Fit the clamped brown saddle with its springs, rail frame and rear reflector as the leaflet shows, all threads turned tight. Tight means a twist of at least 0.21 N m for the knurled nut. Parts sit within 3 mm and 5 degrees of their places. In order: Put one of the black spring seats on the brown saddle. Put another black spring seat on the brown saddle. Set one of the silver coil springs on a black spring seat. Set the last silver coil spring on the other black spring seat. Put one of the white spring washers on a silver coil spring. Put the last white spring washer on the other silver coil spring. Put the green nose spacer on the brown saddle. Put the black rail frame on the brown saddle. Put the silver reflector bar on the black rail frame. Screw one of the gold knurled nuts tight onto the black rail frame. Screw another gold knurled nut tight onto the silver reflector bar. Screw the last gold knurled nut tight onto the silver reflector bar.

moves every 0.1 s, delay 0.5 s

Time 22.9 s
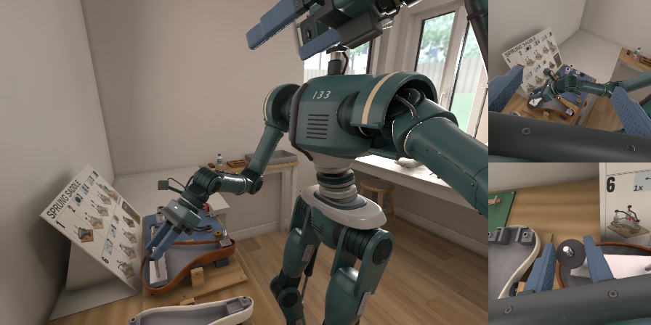C516 R443586366442563448439508579034e504577459 L512482341433533566571502571110e577533298

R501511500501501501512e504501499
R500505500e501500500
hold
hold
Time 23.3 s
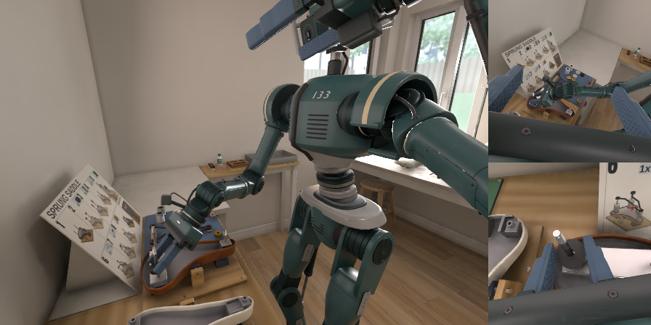C516 R443596366440563452439501579034e506578460 L512482341433533566571502571110e577533298

hold
hold
R503496503
R507493508
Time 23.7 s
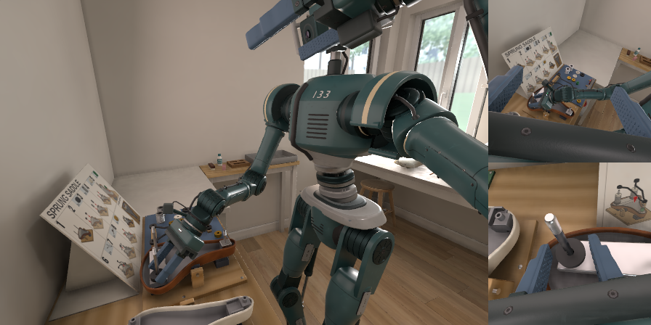C516 R443601366438563453439500579046e508579459 L512482341433533566571502571110e577533298

R510491519
R511489530500501500500
R509490542500503500500
R506492551500503500500e512508541
R503496556500503500500e513506545
R501499557500503500504e512502547
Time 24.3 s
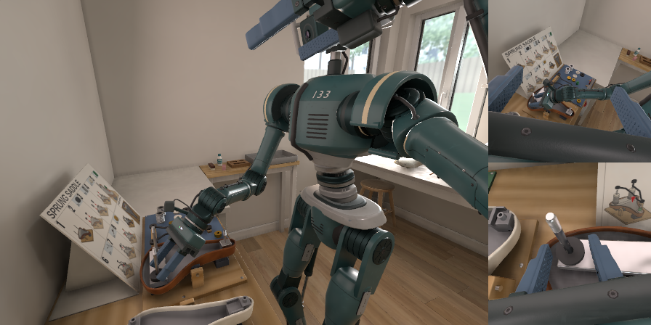C516 R444599367438563453439500579046e508579460 L512482341433533566571502571110e577533298

R498501557501504500500e511499548
R497502557500504500500e511495548
R496503557500504500500e512492548
R495504557500504500500e513488549
